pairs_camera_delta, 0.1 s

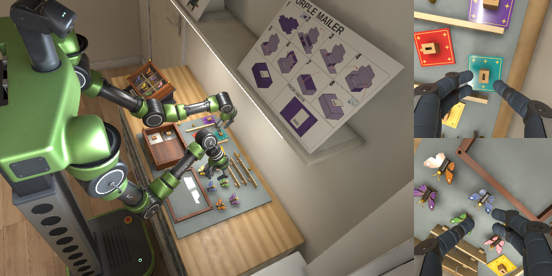R 37 178 1285, -12 66 75, -93 -33 14, 24, tips 0 -21 145, 12 20 147, -12 20 147. L 85 -59 1542, -24 60 76, 84 -26 47, 28, tips 0 23 146, 12 -22 147, -12 -22 147. Base. Camera 1982, 11 -65 -75

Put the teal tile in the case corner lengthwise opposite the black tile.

R: position x=-3 y=-3 z=+0 rotation rx=-0.2 ry=+0.2 rz=-0.1 grip=+1 thumb thumb_x=+0 thumb_y=+0 thumb_z=+0 index index_x=+0 index_y=+0 index_z=-1 middle middle_x=+0 middle_y=+0 middle_z=-1 | L: position x=-3 y=-3 z=+0 rotation rx=-0.2 ry=+0.2 rz=-0.2 grip=+1 thumb thumb_x=+0 thumb_y=+0 thumb_z=+0 index index_x=+0 index_y=+0 index_z=+0 middle middle_x=+0 middle_y=+0 middle_z=+0 | base forward=-2 left=+2 turn_left=+0.1
